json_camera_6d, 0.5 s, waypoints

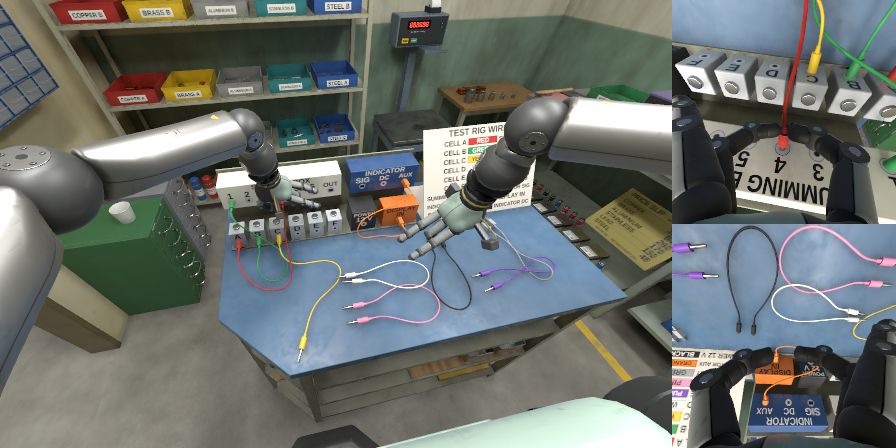R 252 31 628, -8 54 84, -93 27 -26, 20, tips 0 -20 129, 23 99 133, 0 18 131, -23 102 129. L -155 -49 773, 5 39 92, -97 22 -5, 5, tips 0 12 128, 23 -99 132, 0 -11 130, -23 -102 129. Base. Camera 1515, 0 -69 -72
{"right": {"position": [0.252, 0.031, 0.628], "rotation": [0.366, 0.800, -0.475, -0.927, 0.268, -0.262], "gripper": 0.020, "thumb": [0.000, -0.020, 0.129], "index": [0.023, 0.099, 0.133], "middle": [0.000, 0.018, 0.131], "ring": [-0.023, 0.102, 0.129]}, "left": {"position": [-0.155, -0.049, 0.773], "rotation": [0.221, 0.892, -0.393, -0.974, 0.221, -0.046], "gripper": 0.005, "thumb": [0.000, 0.012, 0.128], "index": [0.023, -0.099, 0.132], "middle": [0.000, -0.011, 0.130], "ring": [-0.023, -0.102, 0.129]}, "base": [0.000, 0.000, 0.000]}

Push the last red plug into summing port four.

{"right": {"position": [0.252, 0.031, 0.629], "rotation": [0.366, 0.800, -0.476, -0.927, 0.268, -0.262], "gripper": 0.020, "thumb": [0.000, -0.020, 0.129], "index": [0.023, 0.103, 0.128], "middle": [0.000, 0.018, 0.131], "ring": [-0.023, 0.103, 0.129]}, "left": {"position": [-0.159, -0.065, 0.788], "rotation": [0.224, 0.896, -0.384, -0.974, 0.223, -0.048], "gripper": 0.007, "thumb": [0.000, 0.013, 0.129], "index": [0.023, -0.101, 0.131], "middle": [0.000, -0.011, 0.131], "ring": [-0.023, -0.102, 0.129]}, "base": [0.000, 0.000, 0.000]}
